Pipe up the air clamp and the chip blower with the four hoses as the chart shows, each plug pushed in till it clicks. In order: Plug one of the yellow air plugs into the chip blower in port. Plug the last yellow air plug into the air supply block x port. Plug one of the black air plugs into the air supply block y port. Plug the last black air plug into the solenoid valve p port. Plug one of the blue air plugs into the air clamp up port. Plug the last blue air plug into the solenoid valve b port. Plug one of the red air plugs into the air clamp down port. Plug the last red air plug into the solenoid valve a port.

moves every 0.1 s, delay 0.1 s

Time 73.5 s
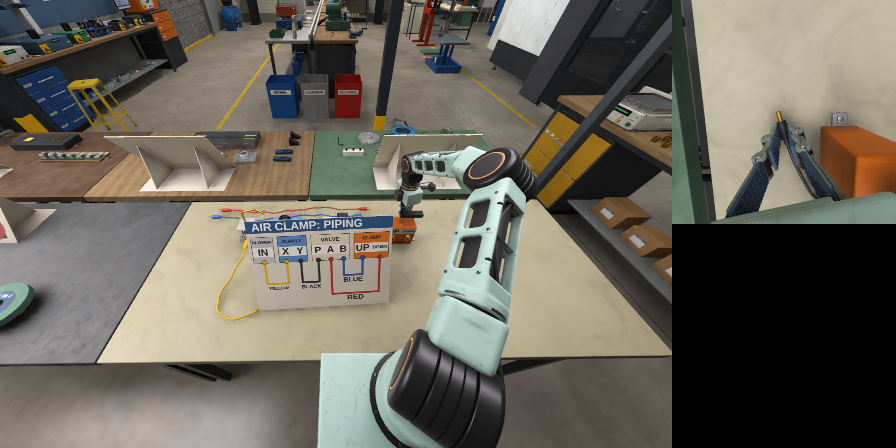C549 R576678408510599502523500403014e580565330 E500549

hold
hold
R500500500500500501500
R500499500499500506500
R501498500497500513500
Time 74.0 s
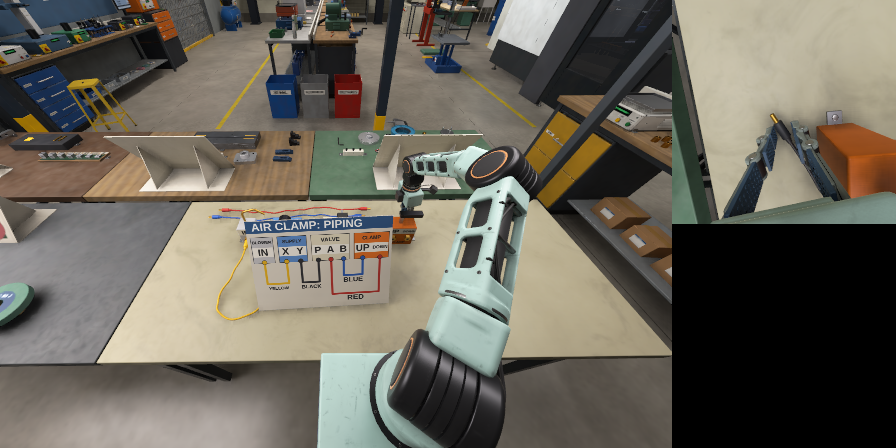C549 R576678407509600502519500402027e581565330 E500549

R503497500497500517500
R501498500497500518500
R499499500497500518500
R498500500497500517500
R499500500498500511500
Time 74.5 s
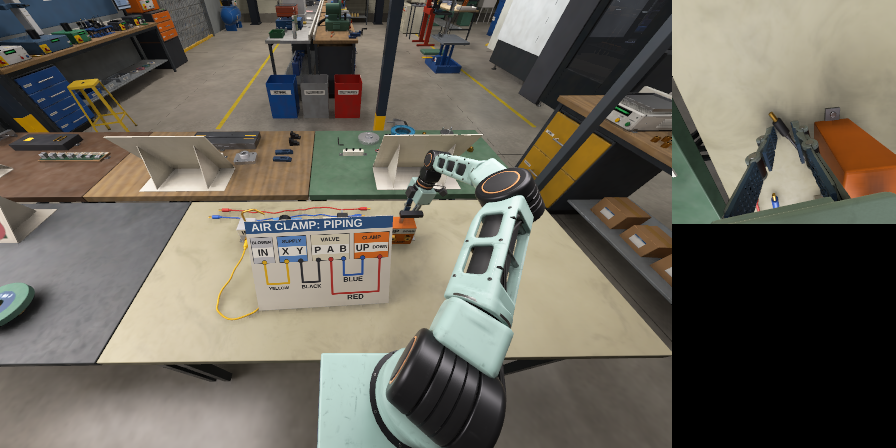C549 R576676407477597496519500402027e590579328 E500549

hold
hold
hold
hold
R500500500
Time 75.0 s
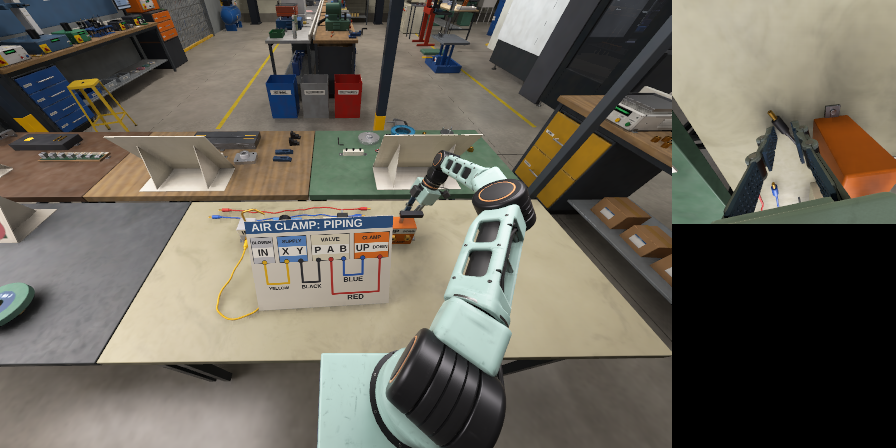C549 R576676407471595494519500402027e590581328 E500549

R500500500500496500500
R501501500500489500500
R501503501500484500500
R500504501500481499500
R500504501500485499500
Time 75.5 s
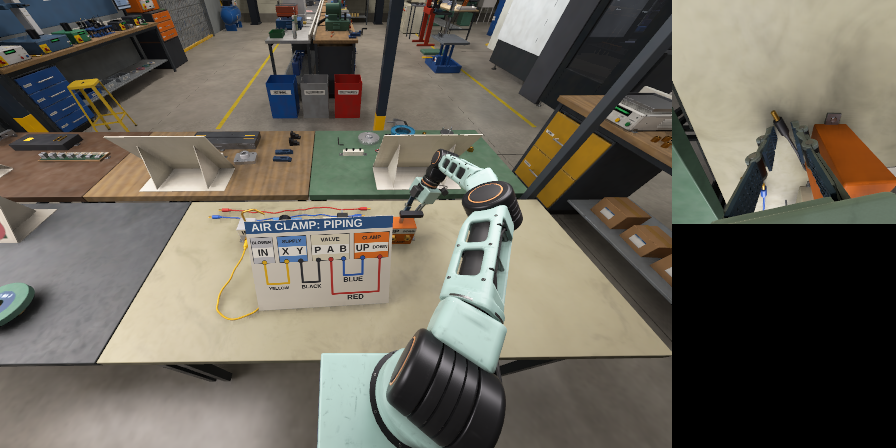C549 R577677408473596488540500409027e584586332 E500549

R500503500500493500500
R501503500500498500490
R501503500500500500490
R500503500500500499490
R500502500500500500480
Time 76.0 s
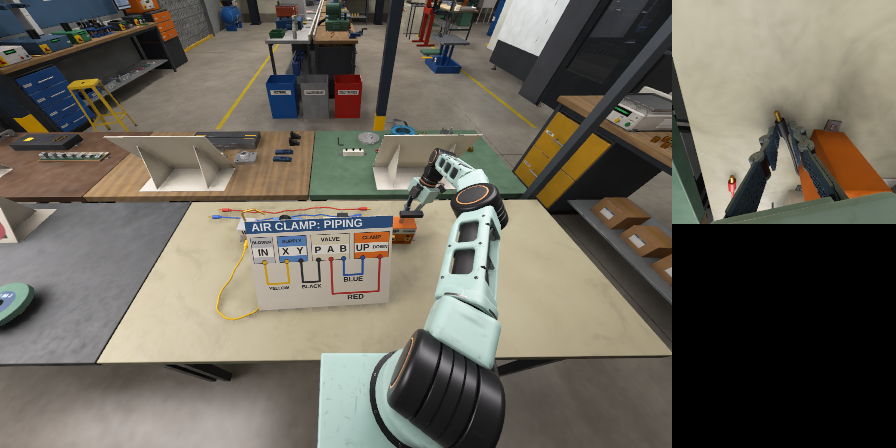C549 R577678408474596487547500411017e582588333 E500549

R500502500
hold
R500502500
hold
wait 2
R499486500e505493497
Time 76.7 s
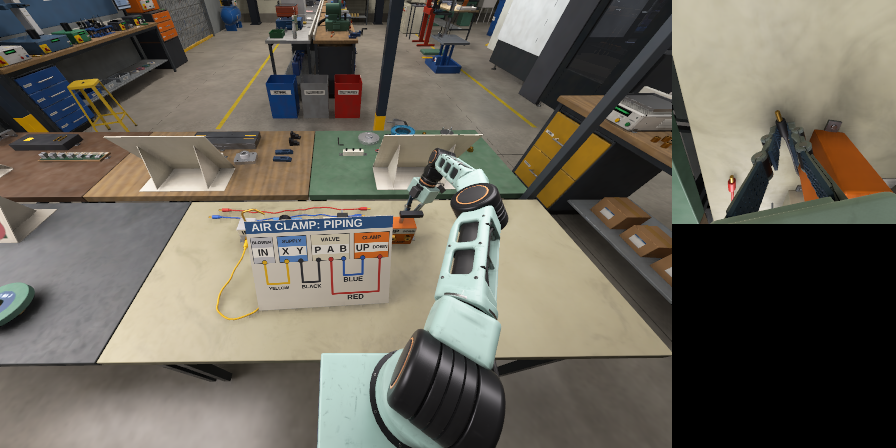C549 R577678408474596487547500412014e582588333 E500549

R496468499499500500500
R486453495498496499500
R474449491496493499500
R466451488495491498500
R462456485495489499500
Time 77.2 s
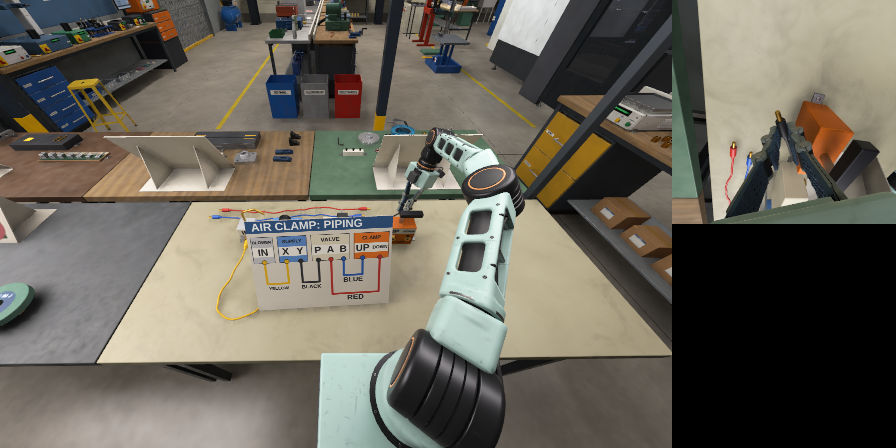C549 R569657405477596482553497415014e583575332 E500549

R460459481494488499500e486474500
R459461478494488498500e485475500
R457464473494487497500e485473497
R459469468494487497500
R459474464494487497500
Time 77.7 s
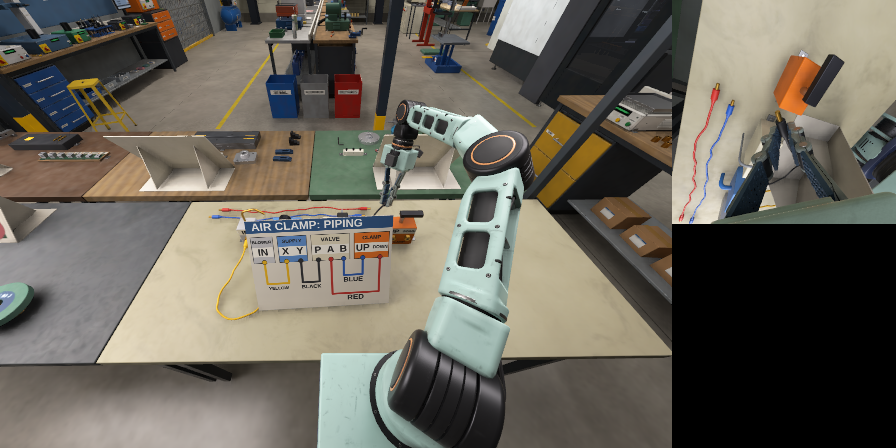C549 R546636392488594469571486431014e576558330 E500549

R458480462494486496500
R455488465494486496500e479484501
R452497470494486495500e475495508
R452509477494486495500e468505514
R452518484495485495500e463512517
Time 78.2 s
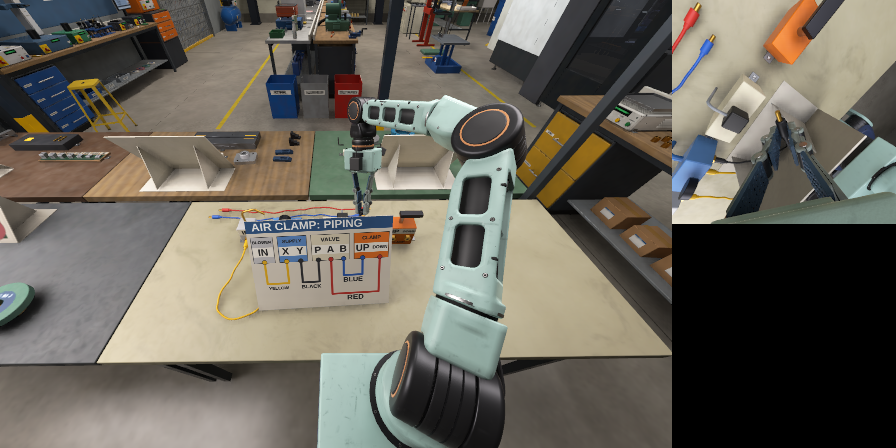C549 R522629374506591459584473454014e565547329 E500549

R456527488496486495500e462519518
R462535489498486495500e462521517
R469544490499485495500e465523514
R476548491501484495500e469524512
R482549492502484496500e474523509
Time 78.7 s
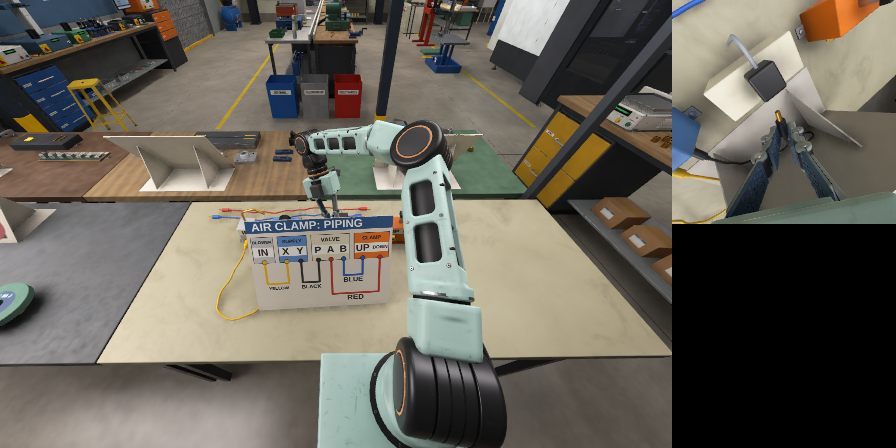C549 R501648367528586459590461481014e544557338 E500549

R487544493503484497500e478519506
R491535494503487498500
R494524496502490499500
R497513498501494500500
hold
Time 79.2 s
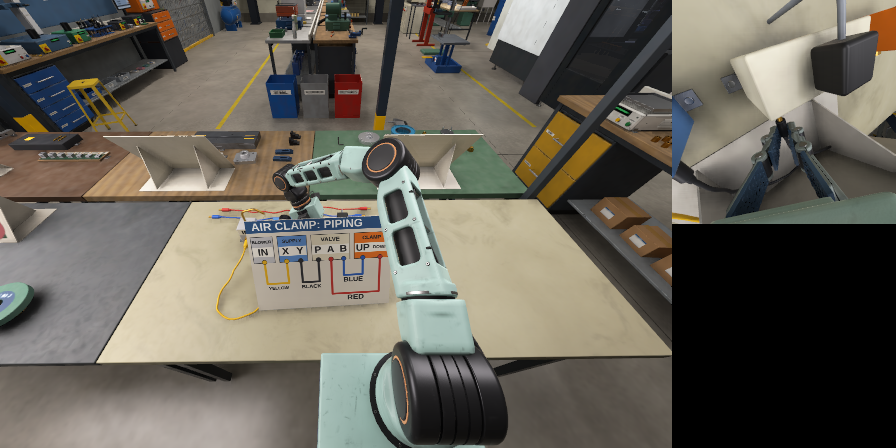C549 R495667363542586471590457503014e532567341 E500549

hold
hold
R501499502501501500500
R502499504
R502499505
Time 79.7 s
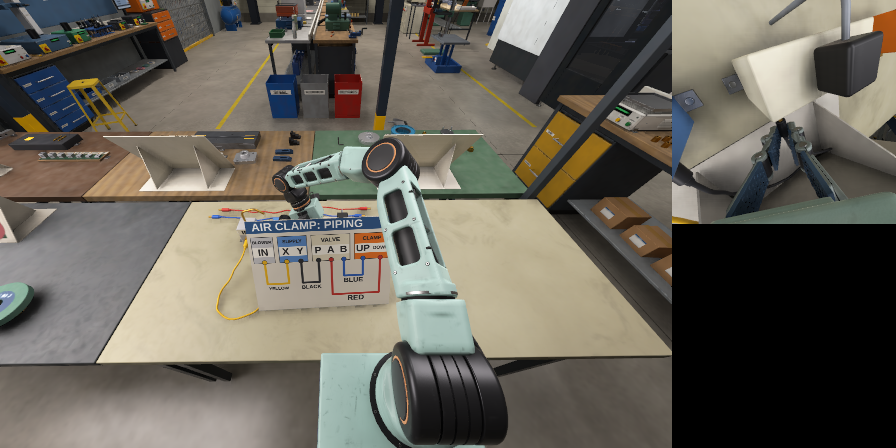C549 R496668364542586472590457502014e532567341 E500549

R501500506
R500500507
R500500509502499500500
R500500513504498500500
R501500514504499499500
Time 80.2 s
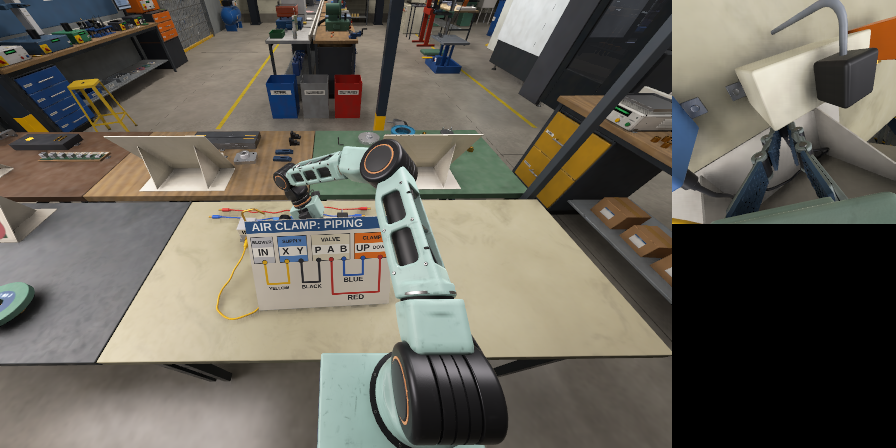C549 R496668368542587473590457502014e531567341 E500549

R501500515504499500500
R501500519504499500500
R501500517
R501500514504499500500
R501500504e507494499
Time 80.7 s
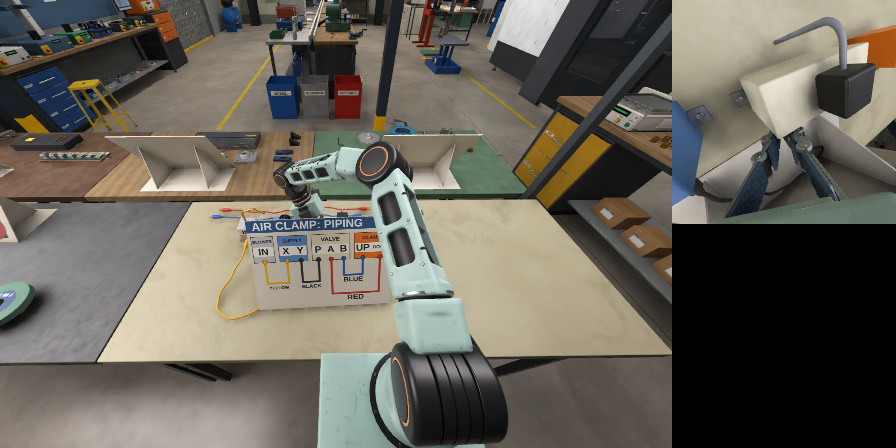C549 R496668371543586474590456503015e529569342 E500549

R501500495
R501499494
R501499494
hold
hold
R501499496499500500514
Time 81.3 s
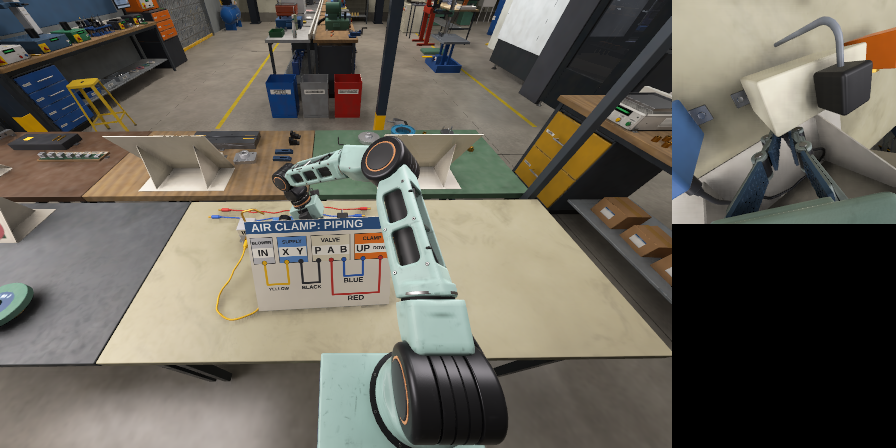C549 R496668369542588478590457502014e532566340 E500549

R500499498500500500513
R500500500
R500501503
hold
R499498501
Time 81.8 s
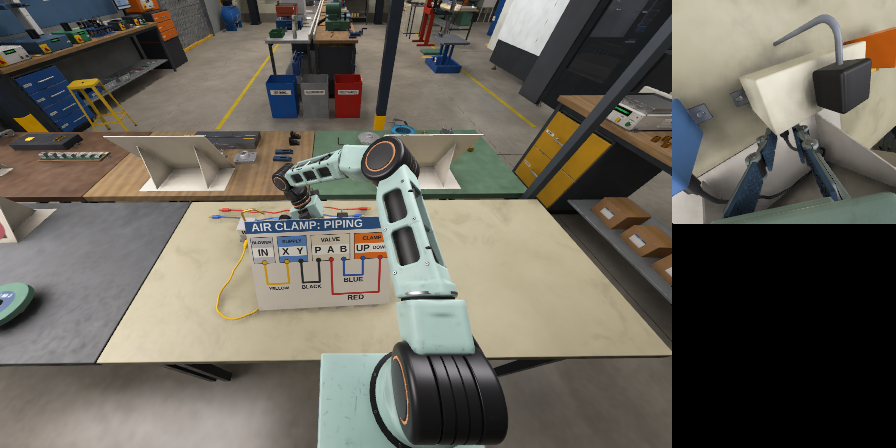C549 R496668369542588478590457502028e531566341 E500549

R497489501
R495477503500502500500
R498465504500507502500
R503458506501513504500e515481495
R510456511503518505500e523480494
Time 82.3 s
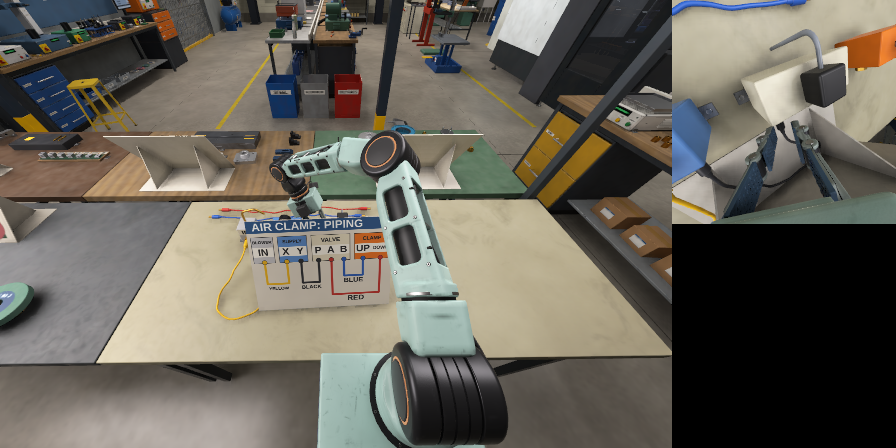C549 R495658371540588476591458498028e532561339 E500549

R515458517504522505500e525481493
R518464522505524505500
R520471524506524505500
R521479526507524505500
R521488527508525504500
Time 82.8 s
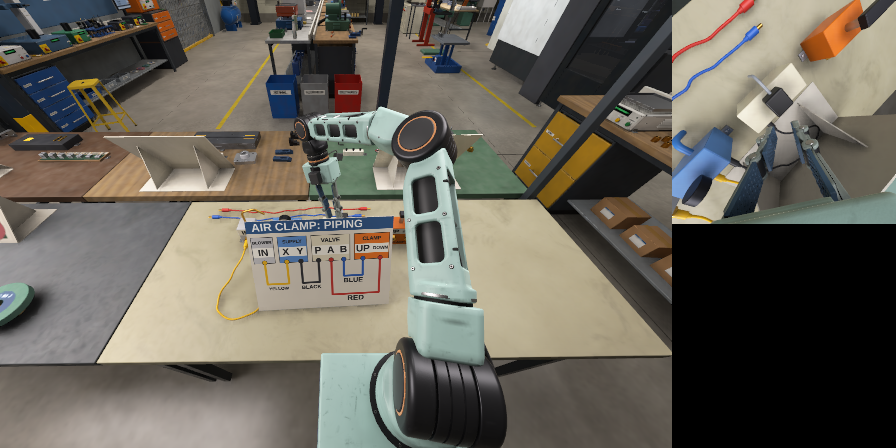C549 R504636382518594472584470454028e547550335 E500549

R520499528509525503500
R520508528509524501500e516503499
R520514528509523500500e514507501
R520518529509524500500
R520520529509524499500
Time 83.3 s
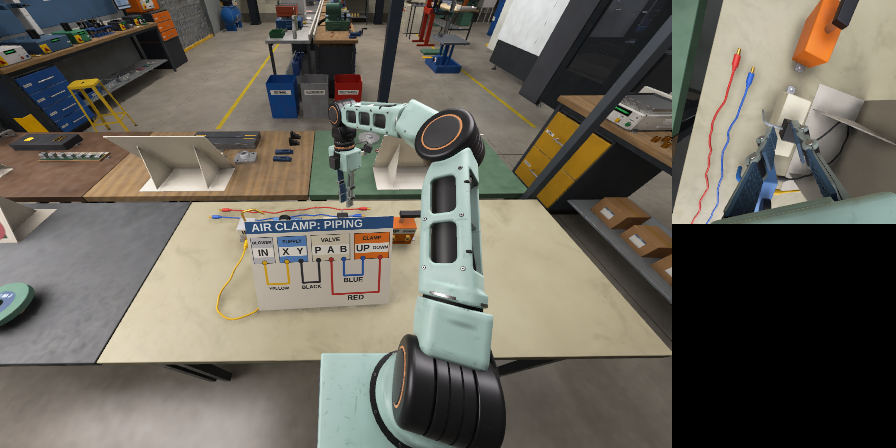C549 R514639398504598483553484417028e554552334 E500549

R520521530509524498500
R519522528509523498500
R518522526509522497500
R515517520507518497500
R510512516505513497500
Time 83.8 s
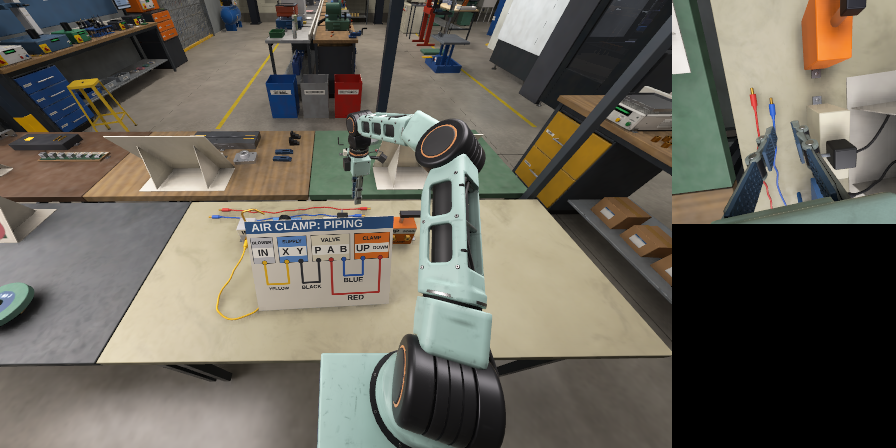C549 R525650413503600497512496401028e554557337 E500549

R505506509503507498500
hold
R500500499
hold
R500502500
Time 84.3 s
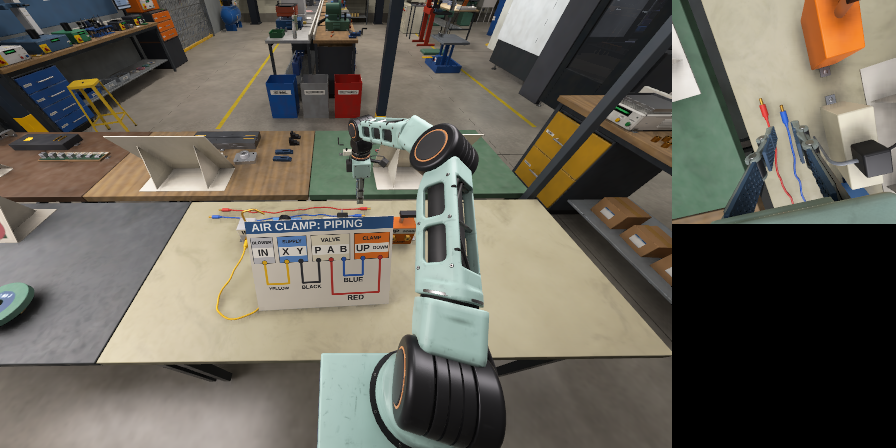C549 R527653416505600500503500400028e554558337 E500549

R499514500e504508502
R499527500
R499537500
R498540500501499501500
R498536500
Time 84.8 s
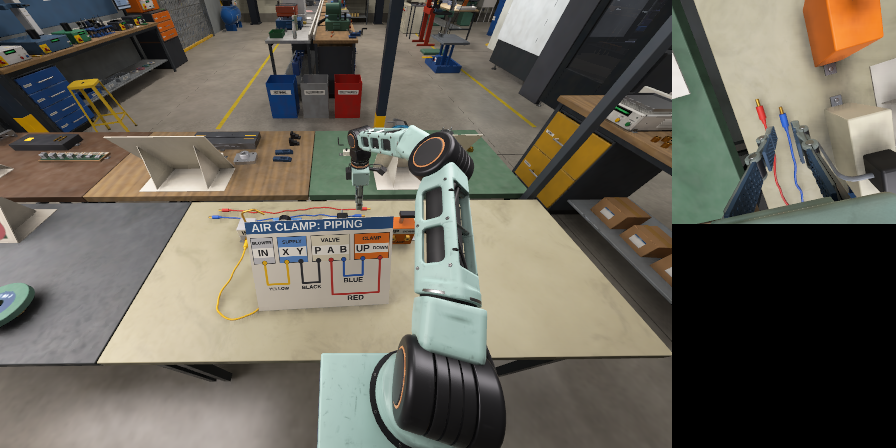C549 R527663416505600500503499400028e554564339 E500549

R500528499
R500521500
R501515500
R501509500
hold
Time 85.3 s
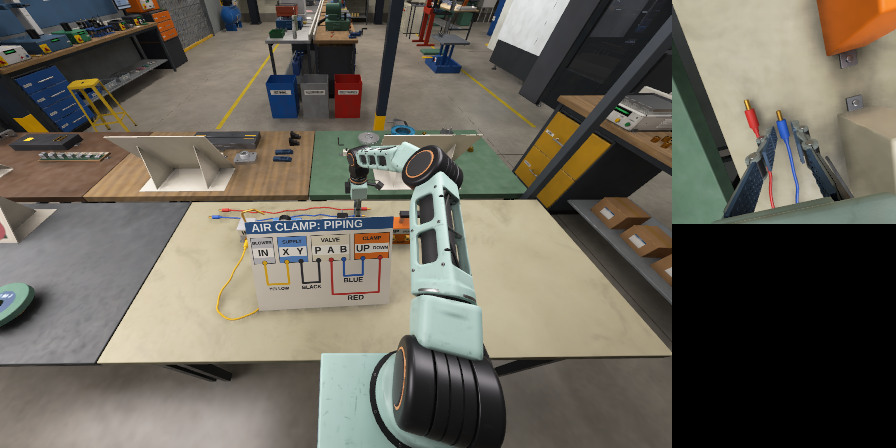C549 R526678415504600500504500400028e553571341 E500549

hold
R500501500500500499472
hold
hold
hold
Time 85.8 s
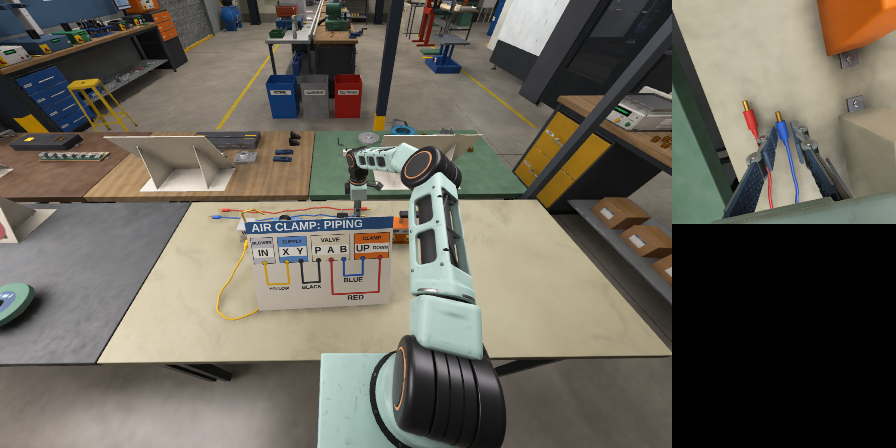C549 R526678415505600500504500400016e553571341 E500549

hold
hold
hold
hold
R501485500e507493496
R502468498500498501500e509481493
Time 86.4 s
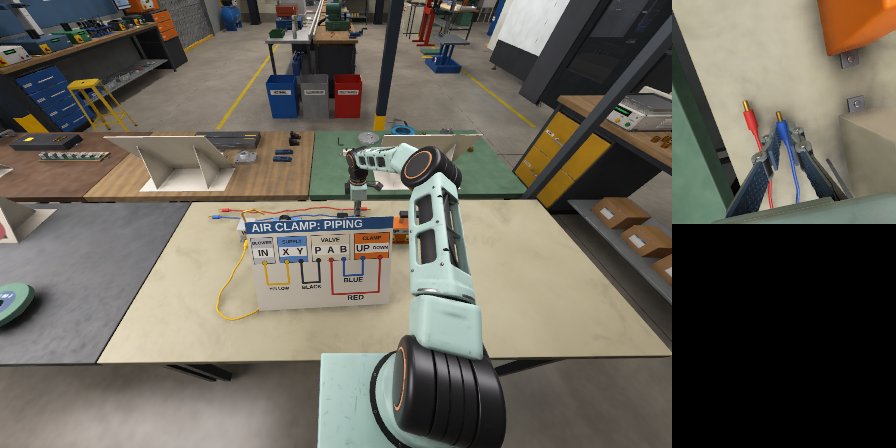C549 R526678415505600500504500400014e553571341 E500549

R508454492501493501500e515467488
R514450486501488500500e522460481
R520449480501484501500
R523453476501481501500
R525454474501478501500
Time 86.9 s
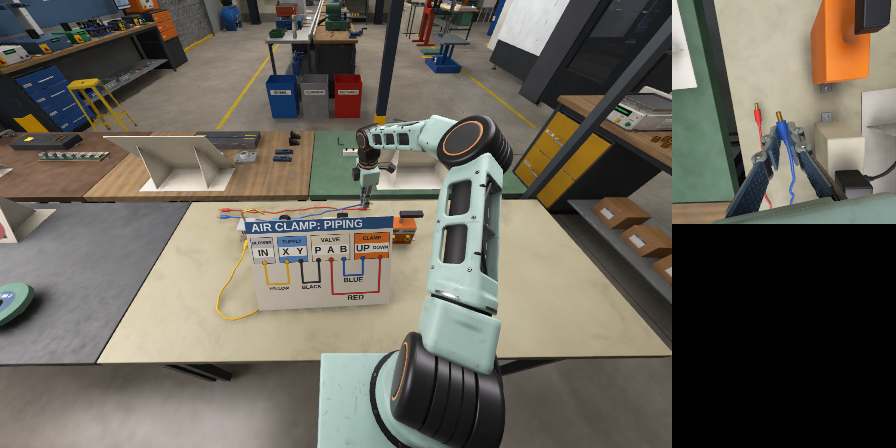C549 R535650407503600506528505404014e567547329 E500549

R525457472501476502500e532468464
R526461470501475502500e534474461
R526466469501475502500
R522477469500476503500
R518489470500476503500
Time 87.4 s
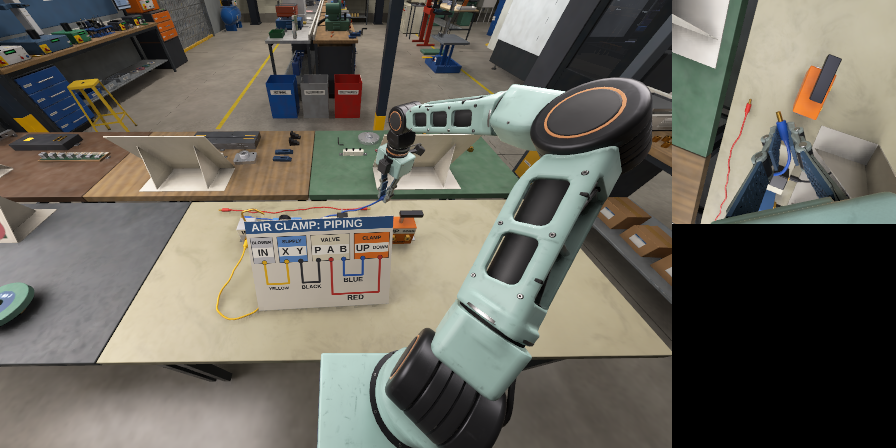C549 R548630391496599510567510427014e583532307 E500549

R515504469500476502500e528500473
R513518466500475502500
R512530467500475503500
R510538468500476503500
R509542473500478502500e525522492
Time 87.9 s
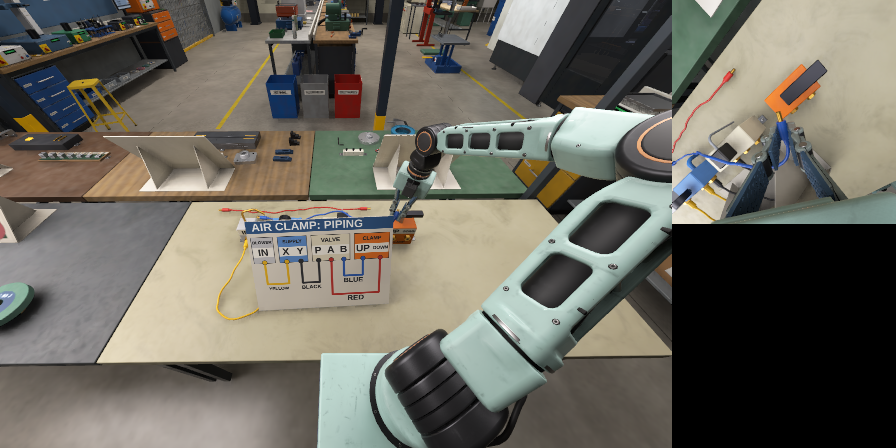C549 R555641373487599508592515465014e598536295 E500549

R509547476500478501500e523526497
R507546483501480500500e517526503
R504542489501484499500e512523507
R501535493501487499500e507520509
R500525497501491499500e504514507
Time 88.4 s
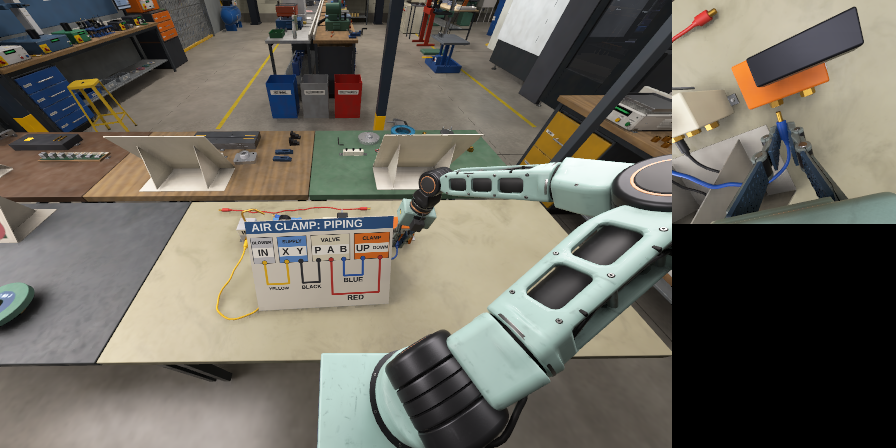C549 R558663365485599504599516496014e606548296 E500549

R500514498501495500500e502508504
Re500501501
hold
hold
R499498503
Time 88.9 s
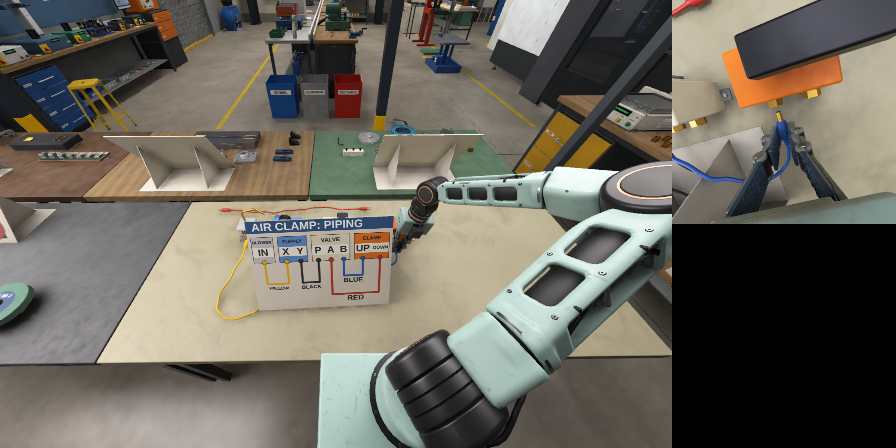C549 R558668364484599505599515503014e607551298 E500549

R499497506
R499498506
R499499506
R500499506
R500500506
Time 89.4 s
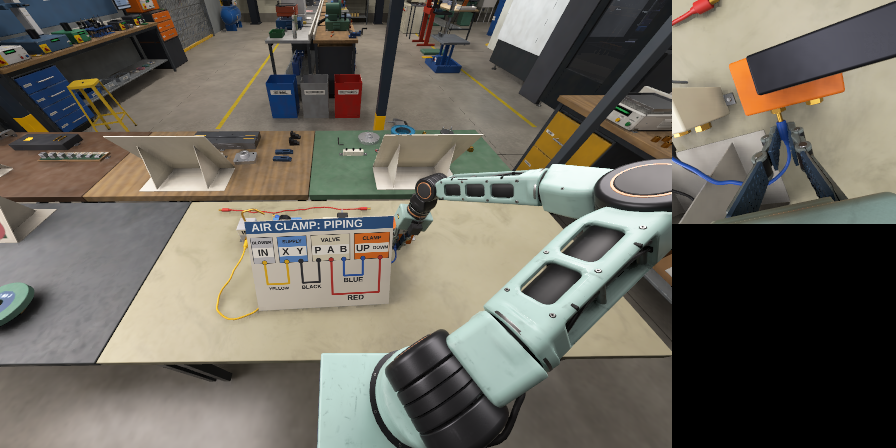C549 R558667367485599504599515503014e607552299 E500549

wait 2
R500499502
hold
R500499503
R500499509
R500499515e499506507
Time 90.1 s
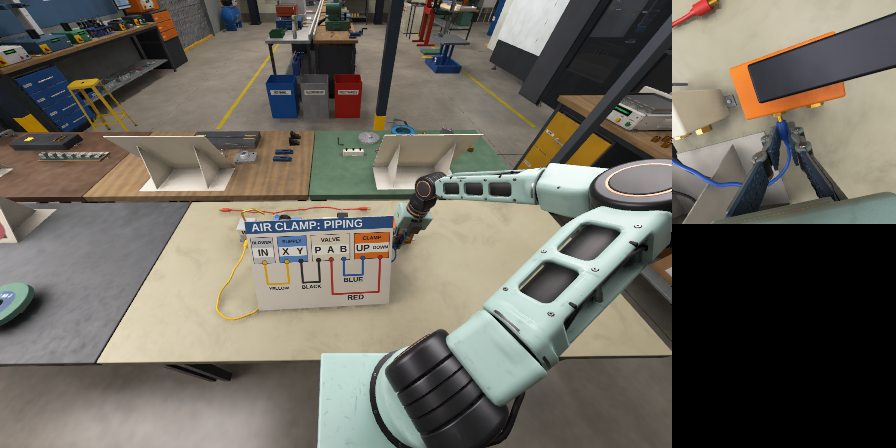C549 R558667369484599504599515502014e606553301 E500549

R500499518e498507508
R499499520e497506508
R499499517
R500499515
R500499505505500500500
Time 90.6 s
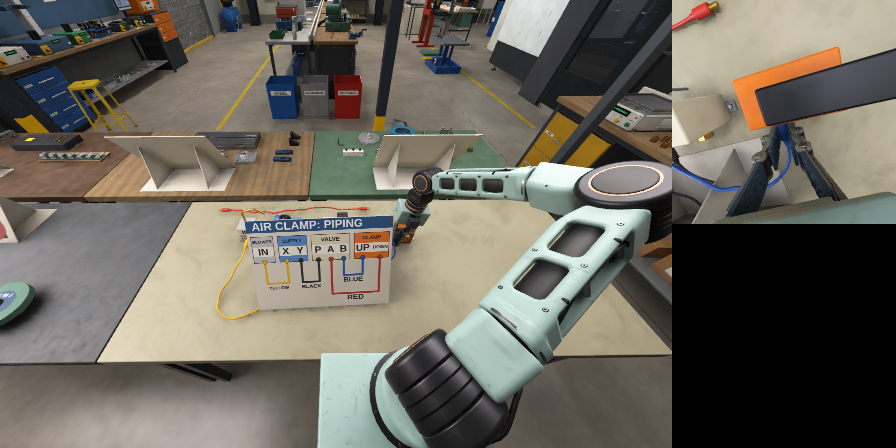C549 R558667372485599501599515502015e605555305 E500549

R500499496
R500498494
hold
hold
R500498497500500500514
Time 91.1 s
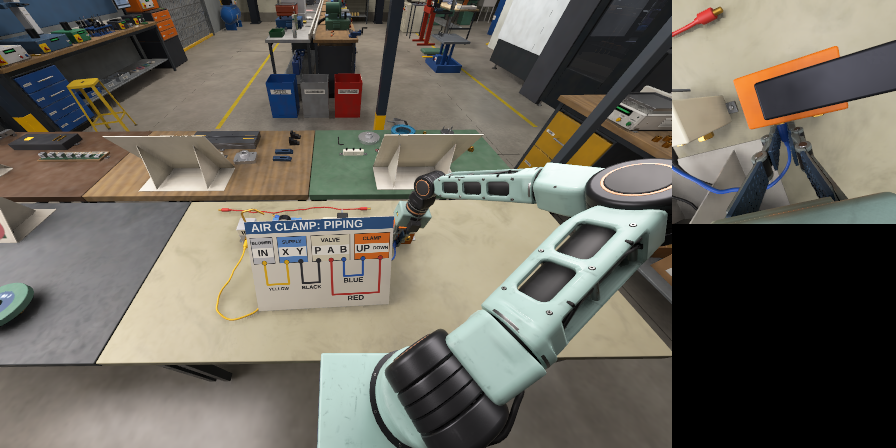C549 R558667370485599505599515503014e606553301 E500549

R500499498500500500513
R500499500
hold
R500501501
R500499501
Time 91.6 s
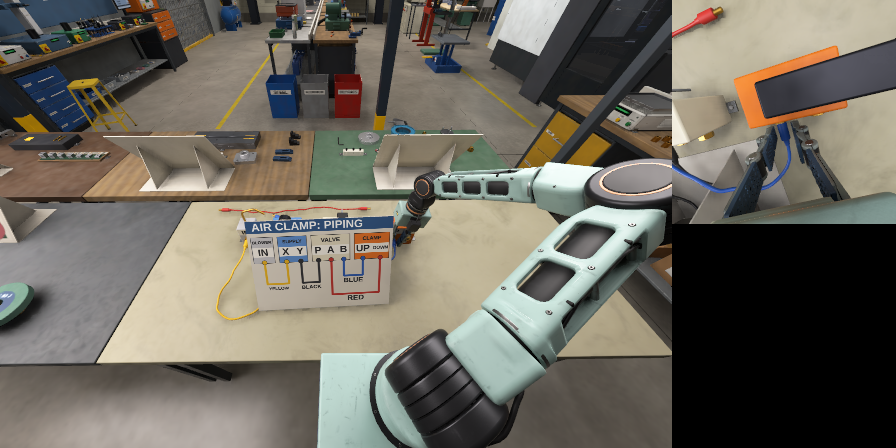C549 R558667371485599505599515503027e606553302 E500549

R501489500
R501477500500499500500e500491492
R496466501498496499500e497488495
R489459506497492498500e490487503
R480456513495487496500e481489516
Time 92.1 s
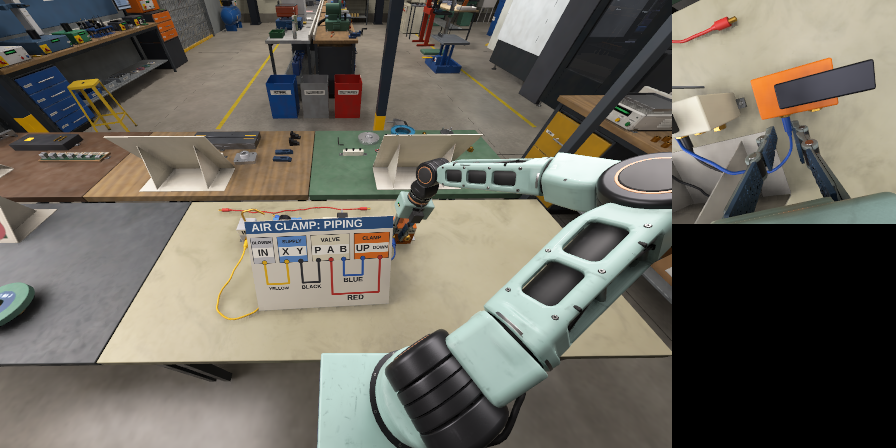C549 R557656372486599503599514507027e605550300 E500549

R474459518494483495500
R470463524493480494500
R467469526493479493500
R465478528494479493500
R464487529495479492500e452514542
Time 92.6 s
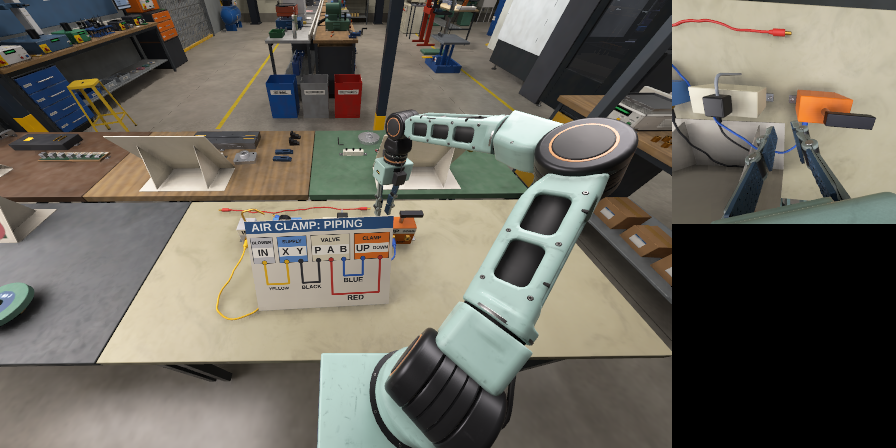C549 R542636383498599490592506539027e589546314 E500549

R462496531496479491500e447520542
R462506530497479491500
R461512531497479491500
R461515531498480491500
R461517531499480491500
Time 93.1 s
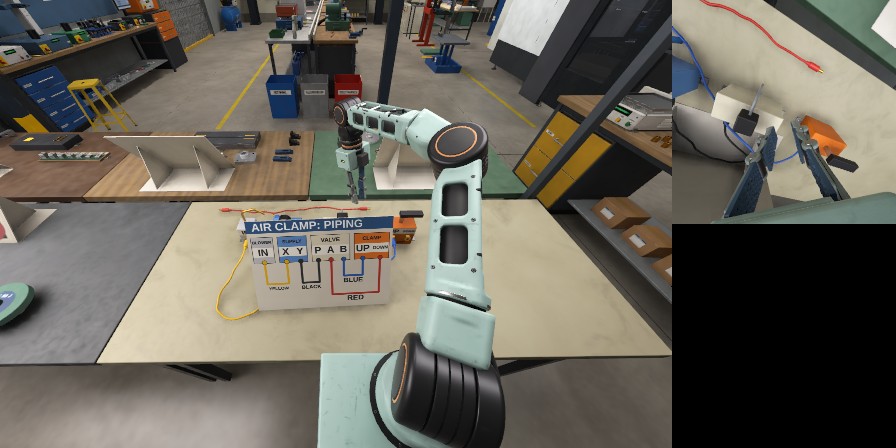C549 R521637400519597484570498572027e559557336 E500549

R465517529501481491500
R471514524502485493500
R478511518502489494500
R489506510501494496500
R496503504
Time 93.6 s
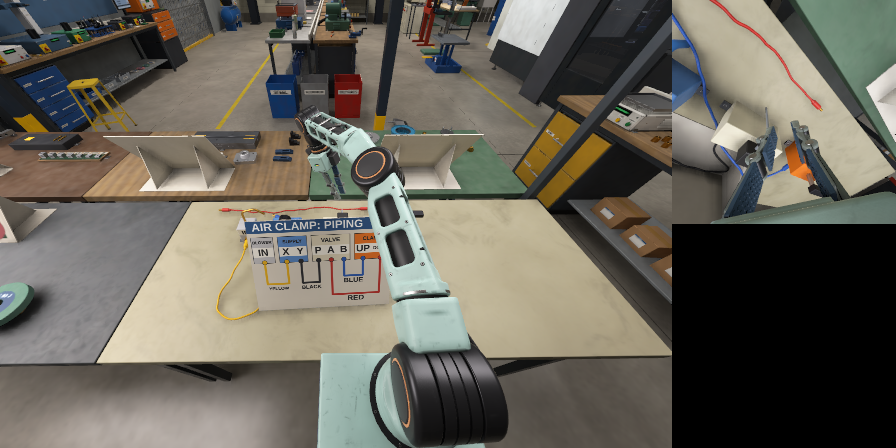C549 R505644412535593491546491588027e524573342 E500549

hold
hold
hold
B500502500
B500506500
